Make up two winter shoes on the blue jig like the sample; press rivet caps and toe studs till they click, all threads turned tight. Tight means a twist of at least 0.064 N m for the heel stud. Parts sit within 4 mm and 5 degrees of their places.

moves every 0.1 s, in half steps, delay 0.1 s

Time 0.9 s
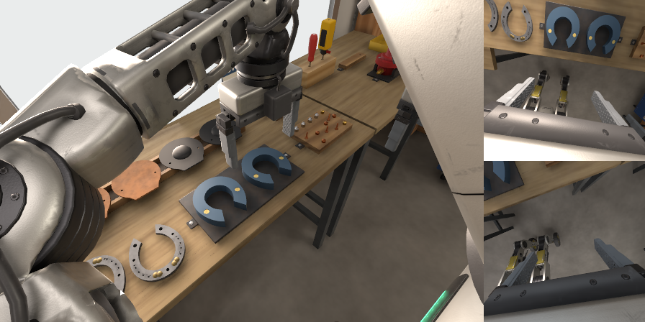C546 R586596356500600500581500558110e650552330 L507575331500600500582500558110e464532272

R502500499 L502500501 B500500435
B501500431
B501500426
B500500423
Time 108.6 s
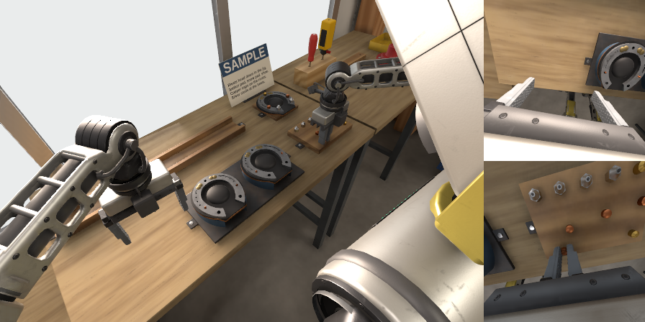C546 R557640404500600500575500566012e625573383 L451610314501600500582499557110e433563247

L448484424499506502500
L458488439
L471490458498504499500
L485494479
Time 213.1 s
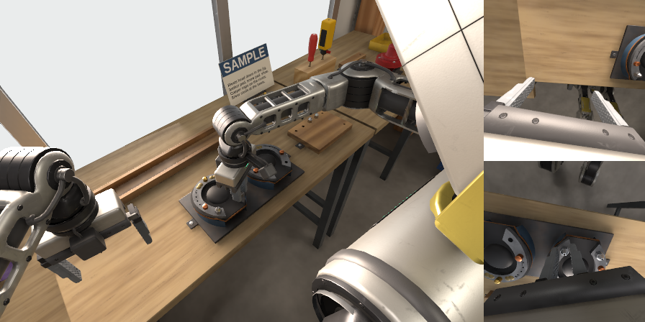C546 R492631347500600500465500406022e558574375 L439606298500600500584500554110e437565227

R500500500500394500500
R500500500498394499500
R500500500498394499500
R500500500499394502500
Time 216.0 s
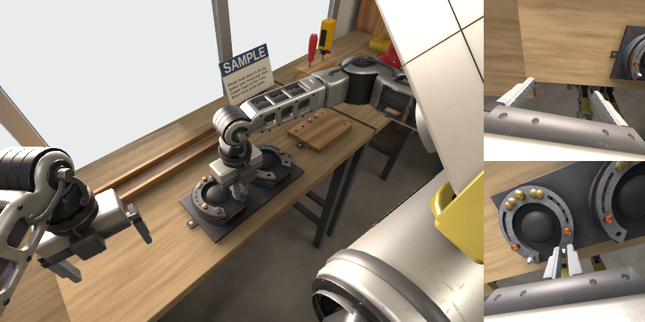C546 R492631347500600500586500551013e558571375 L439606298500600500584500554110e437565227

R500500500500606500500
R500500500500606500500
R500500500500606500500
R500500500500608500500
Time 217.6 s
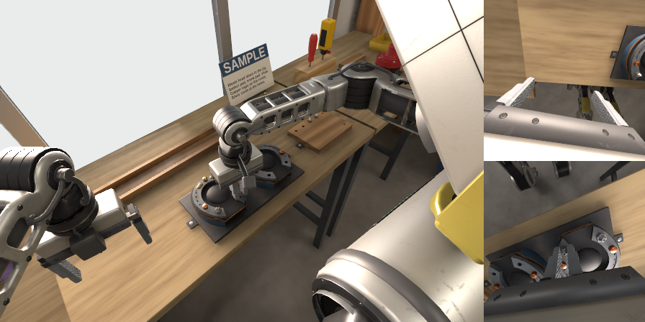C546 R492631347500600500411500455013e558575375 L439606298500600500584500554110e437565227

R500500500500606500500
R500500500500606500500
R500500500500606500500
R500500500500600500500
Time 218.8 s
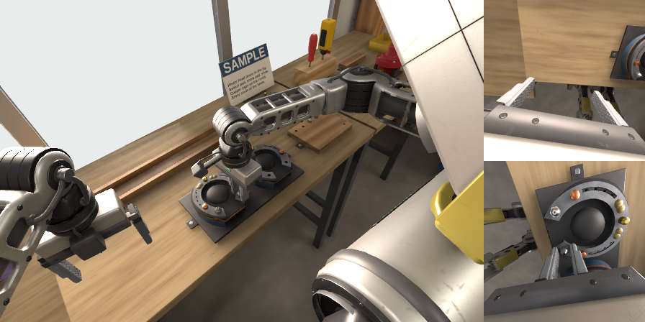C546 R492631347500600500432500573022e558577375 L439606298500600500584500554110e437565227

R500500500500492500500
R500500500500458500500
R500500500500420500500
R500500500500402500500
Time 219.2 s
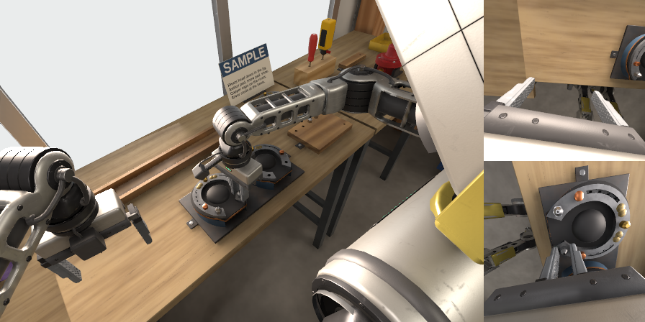C546 R492631347500600500423500563022e558577375 L439606298500600500584500554110e437565227

R500500500500400500500
R500500500500400500500
R500500500500400500500
R500500500500400500500
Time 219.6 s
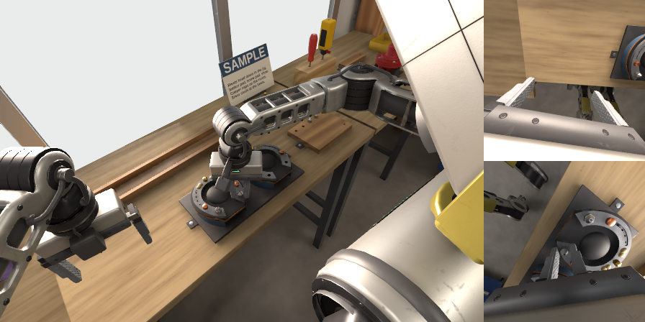C546 R492631347500600500400500494022e558575375 L439606298500600500584500554110e437565227

R500500500500398500500
R500500500498398499500
R500500500498400499500
R500500500499400502500
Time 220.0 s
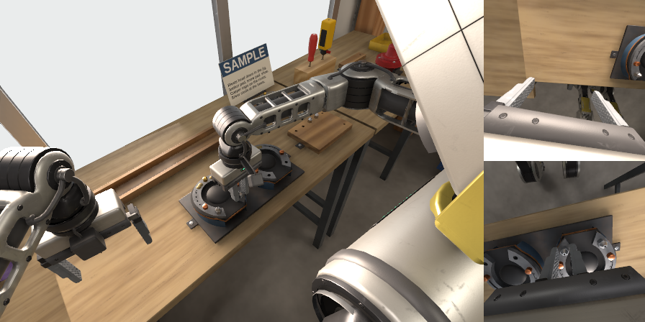C546 R492631347500600500432500426022e558574375 L439606298500600500584500554110e437565227

R500500500499400502500
R500500500500400500500
R500500500500400500500
R500500500500398500500
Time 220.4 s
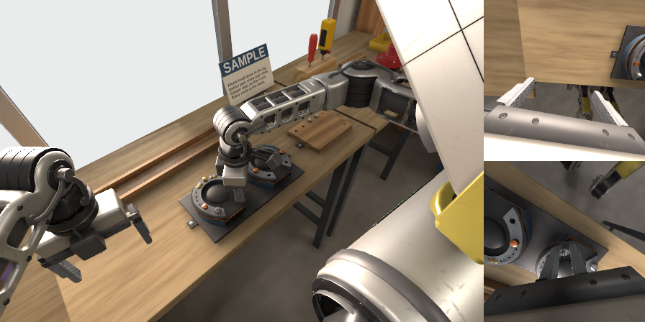C546 R492631347500600500501500400022e558573375 L439606298500600500584500554110e437565227

R500500500500398500500
R500500500500400500500
R500500500500400500500
R500500500500400500500
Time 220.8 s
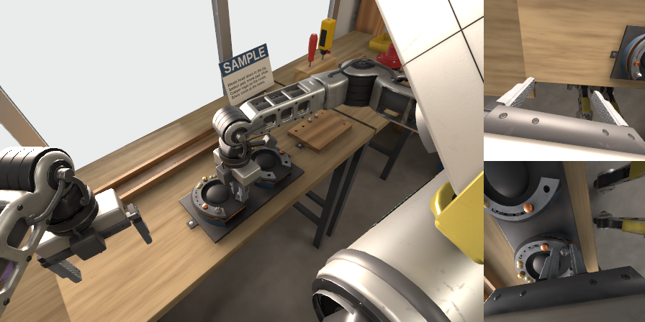C546 R492631347500600500570500429022e558573375 L439606298500600500584500554110e437565227

R500500500500400500500
R500500500500400500500
R500500500500406500500
R500500500500440500500
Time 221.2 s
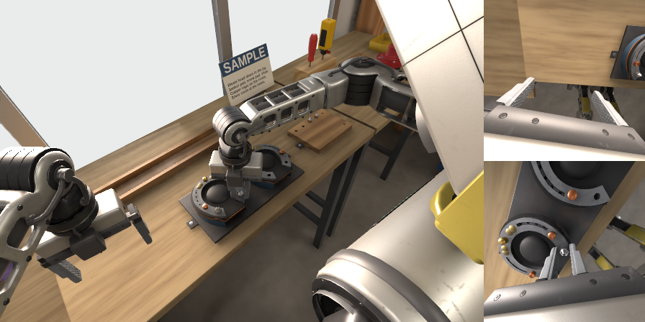C546 R492631347500600500600500496022e558572375 L439606298500600500584500554110e437565227

hold
hold
hold
R500500500500500500478
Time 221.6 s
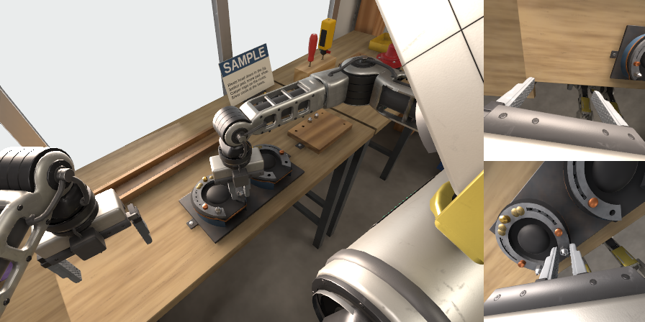C546 R492631347500600500597500523022e558572375 L439606298500600500584500554110e437565227

hold
hold
hold
R500500500500524500500
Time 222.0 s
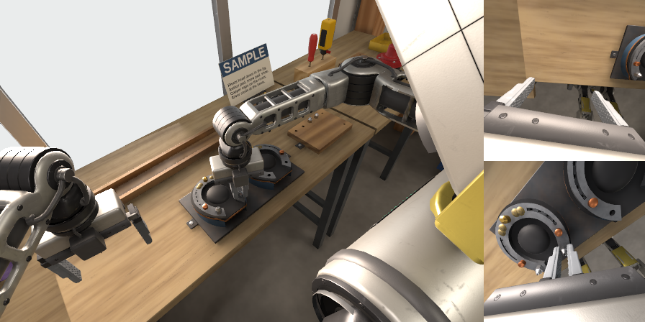C546 R492631347500600500597500523013e558572375 L439606298500600500584500554110e437565227

R500500500500566500500
R500500500499596502500
R500500500499604502500
R500500500500606500500
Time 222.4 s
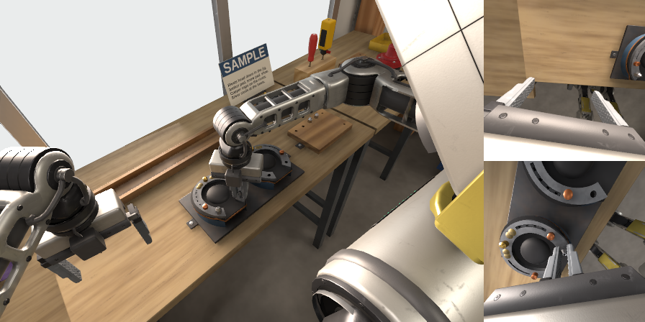C546 R492631347500600500596500471013e558572375 L439606298500600500584500554110e437565227

R500500500500606500500
R500500500500604500500
R500500500500604500500
R500500500500606500500
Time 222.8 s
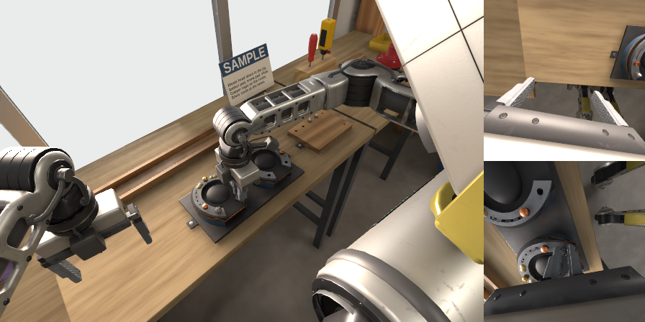C546 R492631347500600500546500411013e558573375 L439606298500600500584500554110e437565227

R500500500500606500500
R500500500500606500500
R500500500500606500500
R500500500500606500500
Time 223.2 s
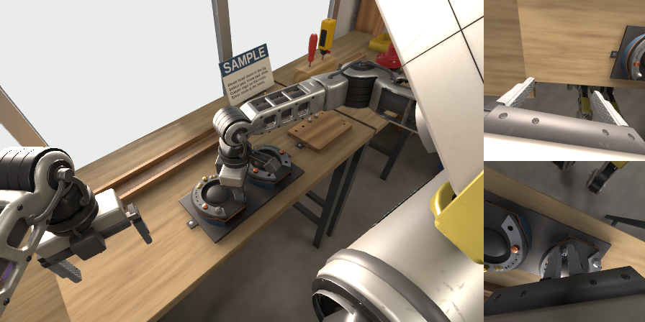C546 R492631347500600500469500405013e558574375 L439606298500600500584500554110e437565227

R500500500500606500500
R500500500500606500500
R500500500500604500500
R500500500500604500500
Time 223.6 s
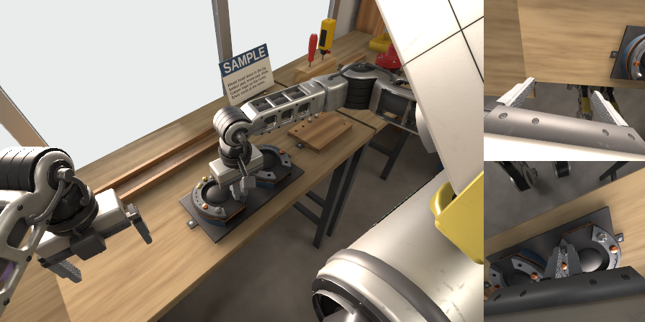C546 R492631347500600500410500456013e559575375 L439606298500600500584500554110e437565227

R500500500500606500500
R500502500500590500500
R500508500500562500500
R500510500500536500500
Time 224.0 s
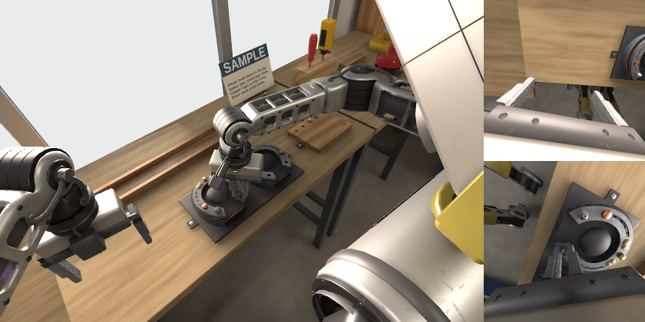C546 R492631347500600500403500524013e559576375 L439606298500600500584500554110e437565227

R500510500500516500500
hold
hold
R500506500
R500502500499500498510
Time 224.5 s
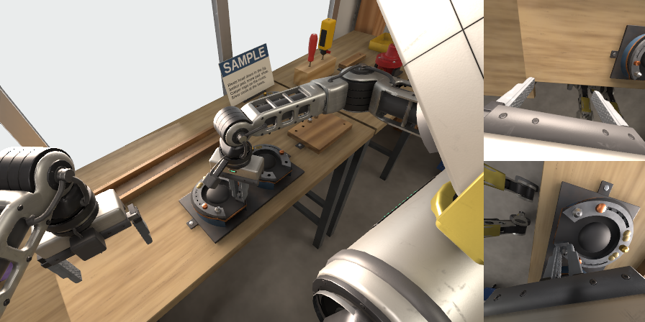C546 R492631347499600500406499535013e559576375 L439606298500600500584500554110e437565227

R500500500500500500509
R500500500500500500500
hold
R500496500
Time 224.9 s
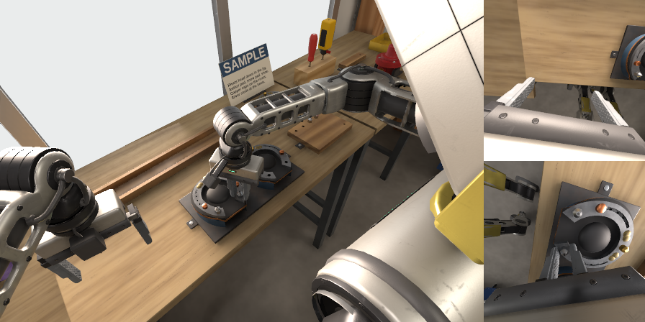C546 R492631347500600500406500535022e559576375 L439606298500600500584500554110e437565227

R501480502500498500500
R506462508500492500500
R522460530500466500500
R540468556500438500500
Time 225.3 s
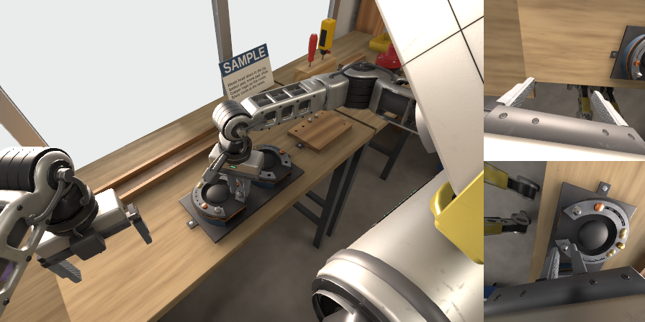C546 R492627348500600500406500533022e559574375 L439606298500600500584500554110e437565227

R551482574500422500500
R557494582500412500500
R560500585500408500500
R560500585500406500500
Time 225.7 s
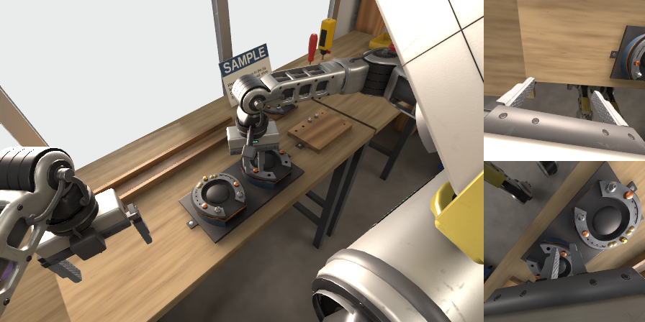C546 R503622363500600500402500478022e572571382 L439606298500600500584500554110e437565227

R560500585500406500500
R558500584500406500500
R558500584500406500500
R560500585500408500500
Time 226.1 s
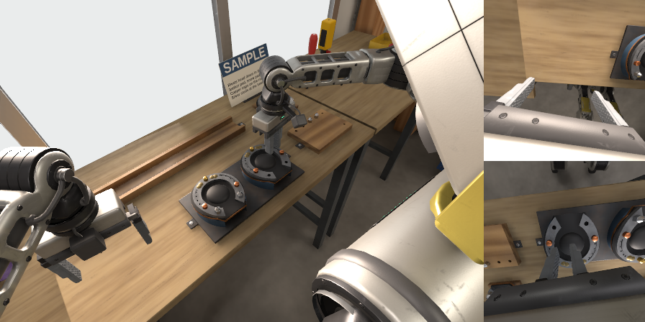C546 R516622382500600500440499420022e588571387 L439606298500600500584500554110e437565227

R560500585500408500500
R558500584502406501500
R558500584502406501500
R560500585500406500500
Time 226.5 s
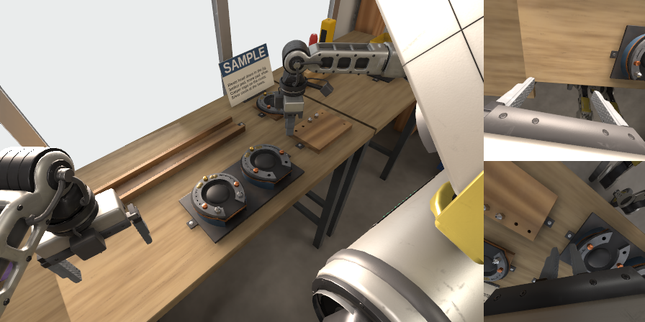C546 R529622400500600500505500400022e601570388 L439606298500600500584500554110e437565227

R560500585500406500500
R558502584502406501500
R556512579502410501500
R552522572501418498500
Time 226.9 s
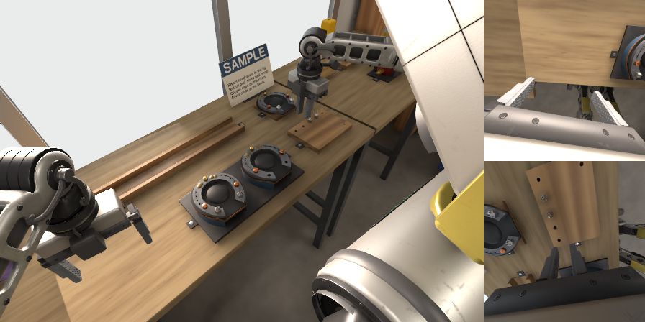C546 R543623419499600500568500427022e608570387 L439606298500600500584500554110e437565227

R535532550501444498500
R517534526502470501500
R505522510502486501500
hold
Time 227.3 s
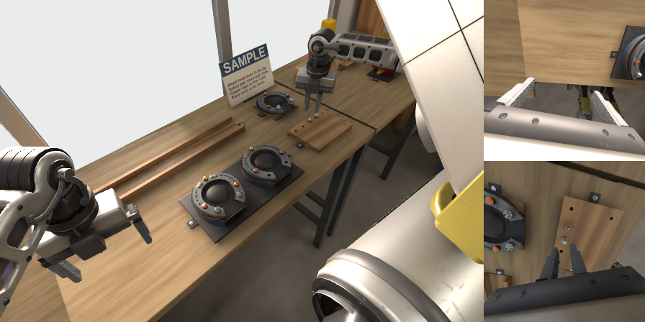C546 R551629430500600500593500462022e609572387 L439606298500600500584500554110e437565227

hold
hold
R501522498500496500500
R501544498500494500500
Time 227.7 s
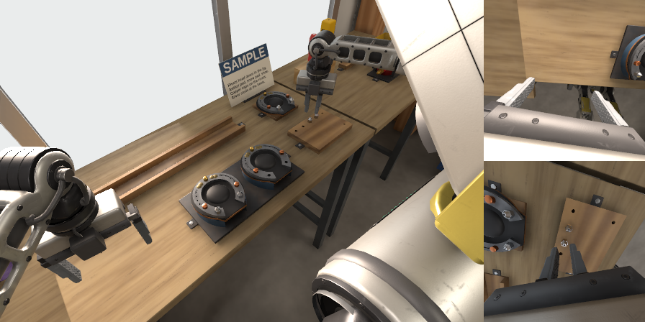C546 R551630430500600500594500465022e609573387 L439606298500600500584500554110e437565227

R500548500
R499536502500498500500
R500518500
R500506500
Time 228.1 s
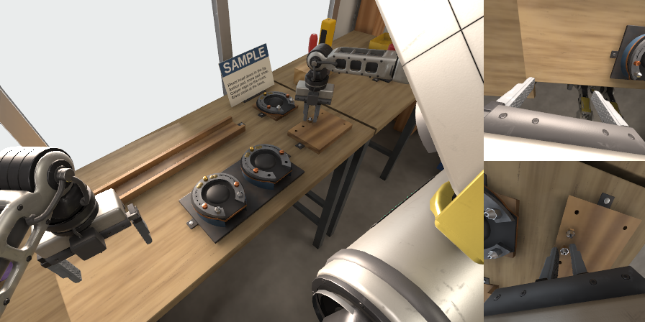C546 R551639430500600500595500468022e608576387 L439606298500600500584500554110e437565227

hold
R500500500500500500478
hold
hold
hold
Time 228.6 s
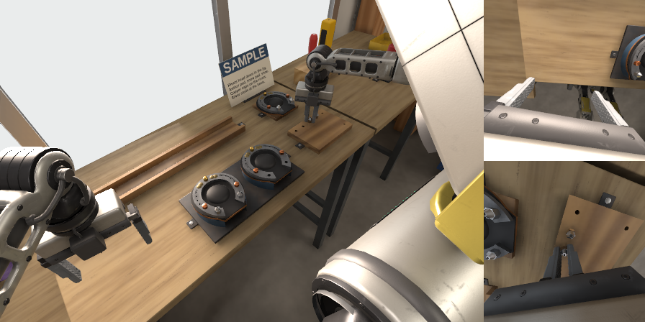C546 R551639430500600500595500468013e608577387 L439606298500600500584500554110e437565227

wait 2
R501470498
R496440493500498500500
R483426474500488500500
R471430452500478500500
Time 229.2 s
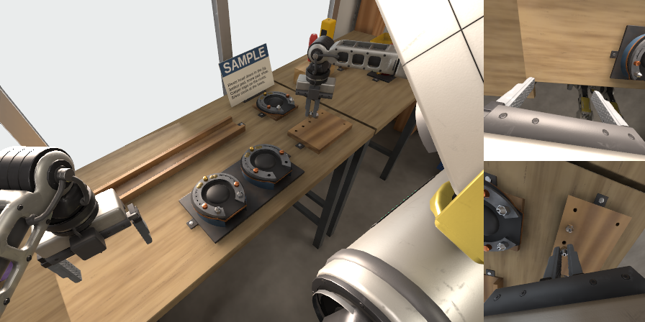C546 R550631429500600500595500469013e609574387 L439606298500600500584500554110e437565227

R460452432500470500500e499474502
R452480421498464499500
R450496416498462499500
R448500416500462500500
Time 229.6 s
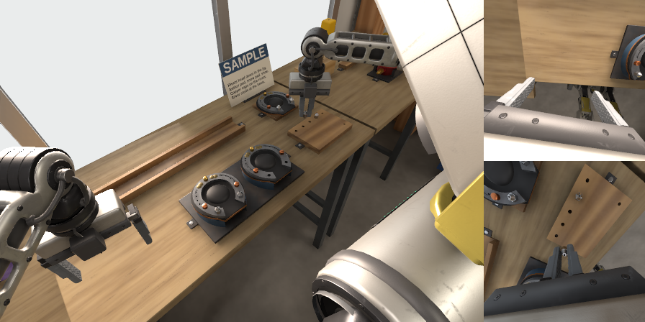C546 R541622414500600500600500493013e609569387 L439606298500600500584500554110e437565227

R448502416500462500500
R448500414498462499500
R450500414498462499500
R450500416500462500500
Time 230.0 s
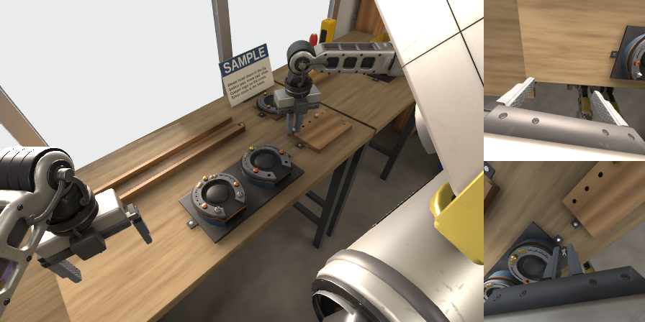C546 R530622395500600500598500522013e602570388 L439606298500600500584500554110e437565227

R450500416500462500500
R450500416500462500500
R449500418498462501500
R452500421498464501500
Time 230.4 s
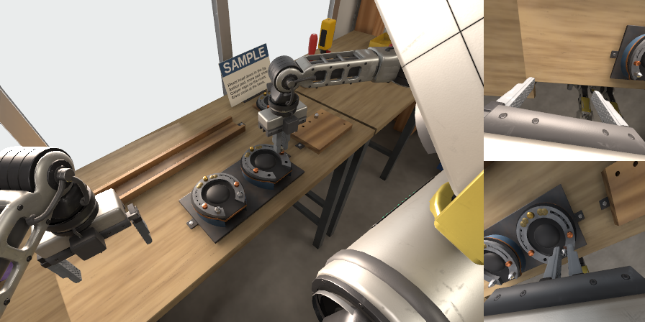C546 R518622376500600500587499549013e591570387 L439606298500600500584500554110e437565227

R462500437500472500500
R473500457500480500500
R487500480
hold
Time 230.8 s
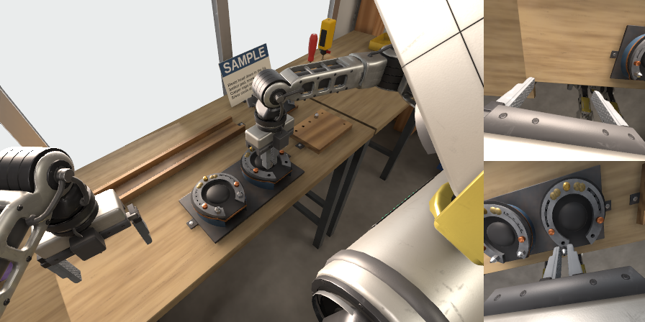C546 R511622364500600500576500565013e580570385 L439606298500600500584500554110e437565227

R500500500500500500500
hold
R500502500
R500520500
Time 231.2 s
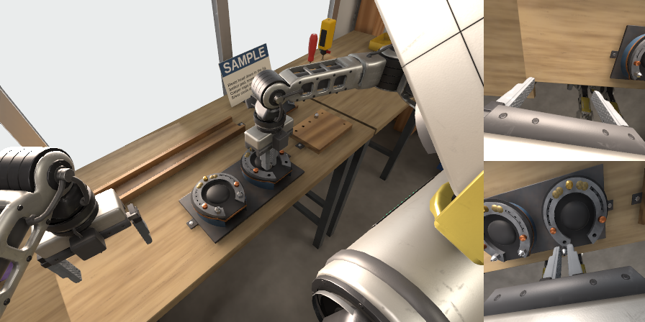C546 R511622364500600500576500565013e580570385 L439606298500600500584500554110e437565227

R502536499500498500500
R502536499
R500528500
R500514500
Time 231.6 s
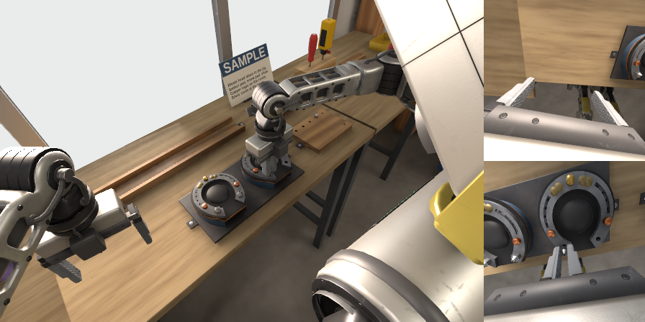C546 R511629364500600500575500566013e580573385 L439606298500600500584500554110e437565227

R500504500
hold
hold
R500502500502544501500
R500502500502588501500
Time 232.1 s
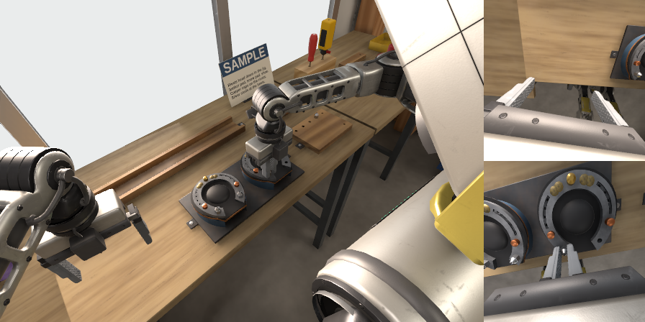C546 R511630364500600500578500563013e580574385 L439606298500600500584500554110e437565227

R500502500500604500500
R500502500500606500500
R500502500500608500500
R500502500500606500500e502500501
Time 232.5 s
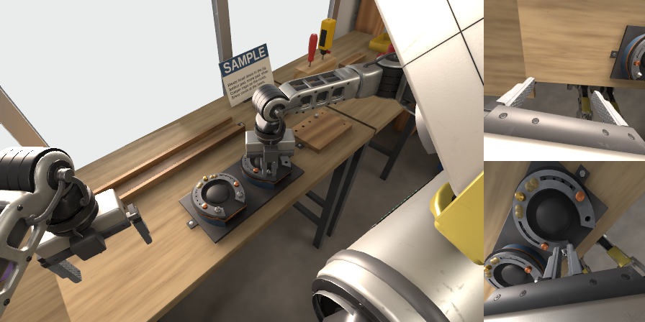C546 R511630364500600500600500490013e580575385 L439606298500600500584500554110e437565227

R500502500500606500500
R500502500500606500500
R500502500500606500500
R500502500500606500500
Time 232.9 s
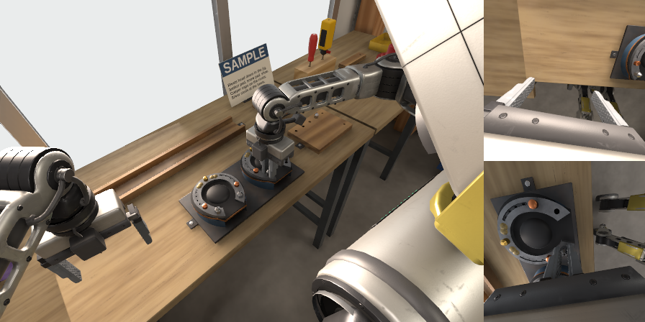C546 R511630364500600500563500422013e580576385 L439606298500600500584500554110e437565227

R500502500500606500500
R500502500500606500500
R500502500500606500500
R500502500500606500500
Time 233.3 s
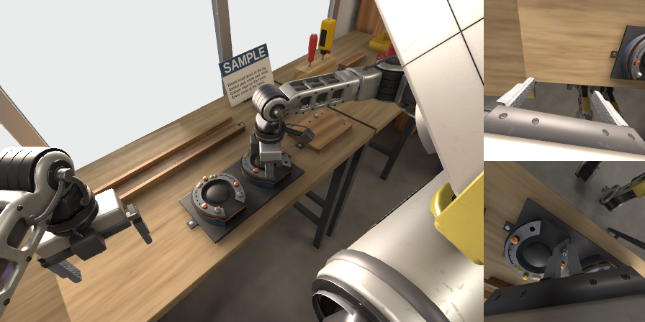C546 R511630364500600500487500401013e580577385 L439606298500600500584500554110e437565227

R500502500500606500500
R500502500500604500500
R500502500500604500500
R500502500500606500500
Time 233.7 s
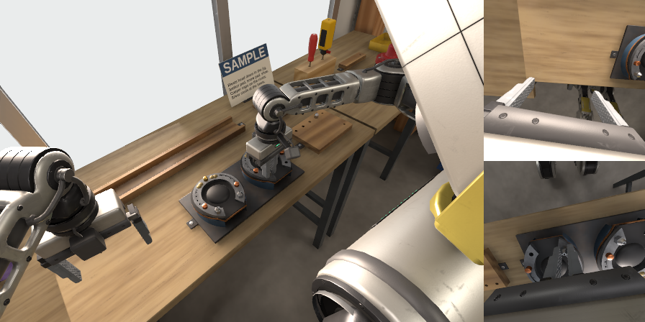C546 R511630364500600500420500439013e580579384 L439606298500600500584500554110e437565227

R500502500500606500500
R500502500500606500500
R500502500500604500500
R500502500500604500500
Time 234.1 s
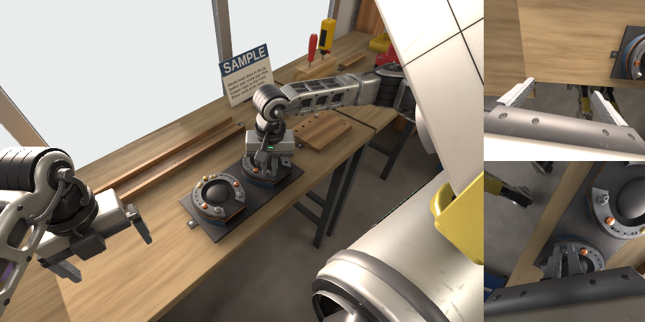C546 R511630364500600500401500515013e580581384 L439606298500600500584500554110e437565227

R500502500500606500500
R500502500500598500500
R500502500500562500500
hold
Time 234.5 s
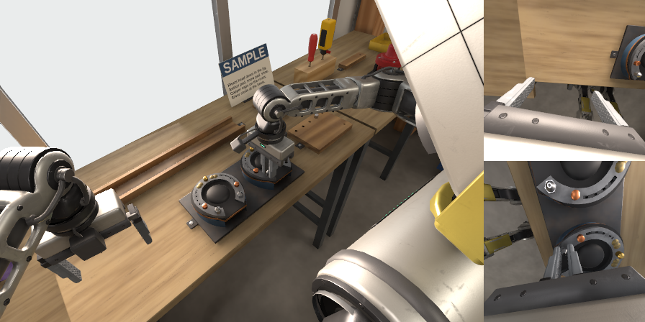C546 R511630364500600500436500577013e580584383 L439606298500600500584500554110e437565227

hold
hold
R500500500500500500510
R500500500500492500509
R500500500500454500500
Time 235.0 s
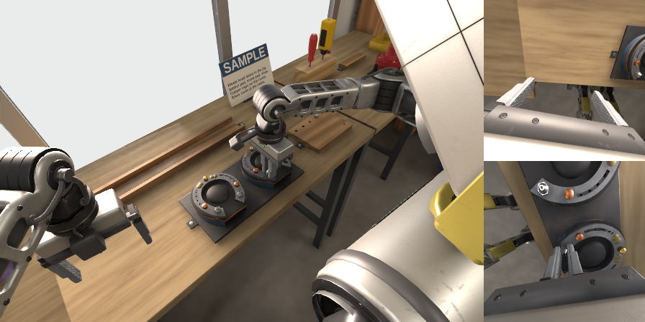C546 R511630364500600500440500580013e580584383 L439606298500600500584500554110e437565227

R500498500500414500500
R500498500500396500500
R500500500500394500500
R500500500500394500500
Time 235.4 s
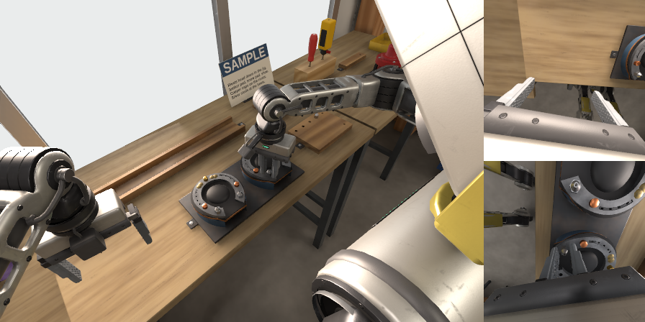C546 R511630364500600500407500538022e580583384 L439606298500600500584500554110e437565227

R499500502500394500500
R499500502500394500500
R500500500500394500500
R500500500500394500500
